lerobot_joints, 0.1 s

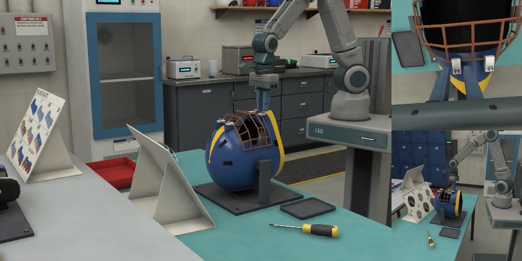R joints 39 16 24 119 -10 46 5, 456 -130 1064, 1 -1 -100, -24 -97 1, 20. Torso joints 596. Base. Camera 1719 821 1331, -68 -70 -22, -71 70 -1
{"j1.pos": 39.0, "j2.pos": 16.4, "j3.pos": 24.3, "j4.pos": 118.8, "j5.pos": -10.0, "j6.pos": 45.9, "j7.pos": 4.9, "grip.pos": 19, "t1.pos": 595.7, "forward.pos": 0.0, "left.pos": 0.0, "turn_left.pos": 0.0}

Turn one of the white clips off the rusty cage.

{"j1.pos": 38.6, "j2.pos": 17.3, "j3.pos": 23.9, "j4.pos": 119.1, "j5.pos": -10.6, "j6.pos": 45.1, "j7.pos": 5.5, "grip.pos": 19, "t1.pos": 595.7, "forward.pos": 0.1, "left.pos": 0.0, "turn_left.pos": 0.0}
